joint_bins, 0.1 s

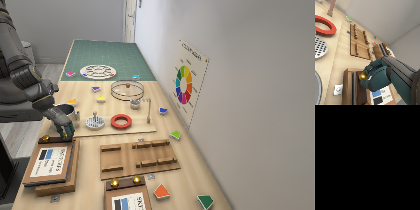R joints 64 9 5 121 33 17 -46, 314 -350 877, -1 1 -100, 74 -67 -1, 11, tips 12 28 103, 21 54 106, 5 49 105. Torso joints 467. Base. Camera 437 -879 1350, 29 79 -54, 95 -27 13

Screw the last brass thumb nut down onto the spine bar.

93 129 98 128 83 130 193 0 128 128 128 128 128 128 128 128 128 128 128 128 128
